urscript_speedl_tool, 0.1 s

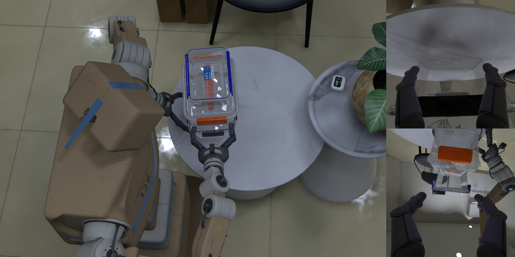R -38 1611 739, -2 34 94, -100 7 -4, 99, tips 0 -58 146, 0 57 147. L -138 1897 938, 67 74 4, -6 0 100, 126, tips 0 75 146, 0 -74 146. Camera 1945, -6 91 42, 100 6 0

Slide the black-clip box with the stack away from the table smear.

speedl(in_tool([0.000, 0.000, 0.000, 0.00, 0.00, 0.00]), a=5) # right
rq_move(53) # right
set_thumb([0.000, 0.000, 0.000]) # right
set_index([0.000, 0.000, 0.000]) # right
speedl(in_tool([-0.040, -0.010, 0.035, -0.06, 0.00, -0.07]), a=5) # left
rq_move(0) # left
set_thumb([0.000, 0.000, 0.000]) # left
set_index([0.000, 0.000, 0.000]) # left
